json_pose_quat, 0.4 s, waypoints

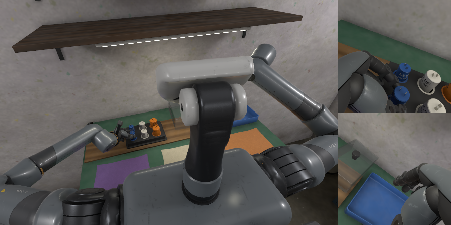R 499 -344 291, 0 0 -100, 100 0 0, 96, tips 17 -13 122, 29 106 124, 6 107 125, -18 107 121. L 594 137 65, 27 -72 -64, -86 -48 19, 11, tips 17 -27 123, 25 -64 125, 6 -45 63, -14 -43 56. Base. Camera -110 88 715, 78 -18 -61, -25 -97 -4
{"right": {"position": [0.499, -0.344, 0.291], "rotation": [0.000, -0.707, -0.707, 0.000], "gripper": 0.096, "thumb": [0.017, -0.013, 0.122], "index": [0.029, 0.106, 0.124], "middle": [0.006, 0.107, 0.125], "ring": [-0.018, 0.107, 0.121]}, "left": {"position": [0.594, 0.137, 0.065], "rotation": [0.286, 0.800, -0.421, 0.317], "gripper": 0.011, "thumb": [0.017, -0.027, 0.123], "index": [0.025, -0.064, 0.125], "middle": [0.006, -0.045, 0.063], "ring": [-0.014, -0.043, 0.056]}, "base": [0.000, 0.000, 0.000]}

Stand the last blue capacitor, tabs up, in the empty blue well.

{"right": {"position": [0.499, -0.345, 0.291]}, "left": {"position": [0.594, 0.137, 0.055], "gripper": 0.000, "thumb": [0.019, -0.037, 0.120], "index": [0.024, -0.054, 0.122], "ring": [-0.013, -0.043, 0.056]}}
